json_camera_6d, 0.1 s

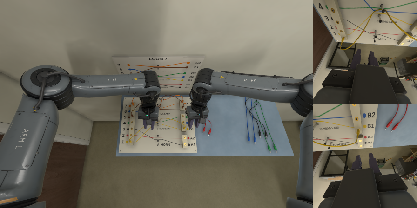R 195 110 687, 1 74 67, 99 -9 9, 26. L -38 115 685, -2 74 67, 99 9 -8, 26. Base. Head 0 69. Camera 861, 0 -36 -93
{"right": {"position": [0.195, 0.110, 0.687], "rotation": [-0.125, -0.663, 0.738, 0.992, -0.092, 0.085], "gripper": 0.026}, "left": {"position": [-0.038, 0.115, 0.685], "rotation": [0.122, -0.661, 0.741, 0.992, 0.093, -0.081], "gripper": 0.026}, "base": [0.000, 0.000, 0.000], "head": [0.000, 1.200]}

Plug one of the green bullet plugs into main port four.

{"right": {"position": [0.194, 0.111, 0.686], "rotation": [-0.071, -0.627, 0.776, 0.997, -0.073, 0.032], "gripper": 0.026}, "left": {"position": [-0.030, 0.113, 0.685], "rotation": [0.065, -0.624, 0.779, 0.997, 0.067, -0.030], "gripper": 0.026}, "base": [0.000, 0.000, 0.000], "head": [0.002, 1.200]}
